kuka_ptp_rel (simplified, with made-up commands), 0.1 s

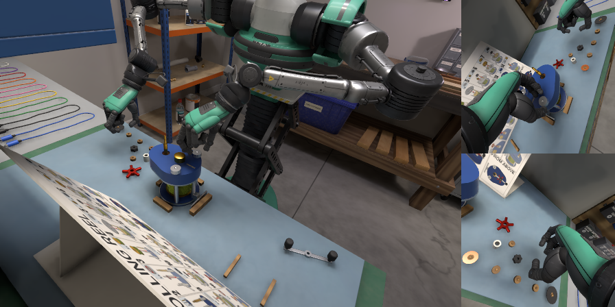R joints 89 65 -109 115 39 -52 73, 492 -234 93, 1 0 -100, 100 -1 1, 19, tips 17 24 106, 17 71 107, 7 43 74, -10 40 66, -21 39 59. L joints 79 48 -85 114 59 -55 32, 475 50 164, 1 0 -100, -76 64 -1, 28, tips 15 -25 125, 24 -69 126, 6 -68 125, -10 -40 66, -21 -39 60. Torso joints 291. Base. Camera 857 358 525, -70 -38 -60, -56 82 12

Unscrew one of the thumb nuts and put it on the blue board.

R: PTP_REL {A1 -0.08, A2 -0.06, A3 -0.04, A4 -0.05, A5 -0.10, A6 0.03, A7 0.09}
R: GRIP(18.4)
L: PTP_REL {A1 0.58, A2 0.12, A3 -0.89, A4 -1.47, A5 4.73, A6 2.00, A7 -7.18}
L: GRIP(26.7)
L: SET_index({index_x 0.1, index_y 1.1, index_z -0.2})
L: SET_middle({middle_x 0.0, middle_y 1.1, middle_z -0.1})
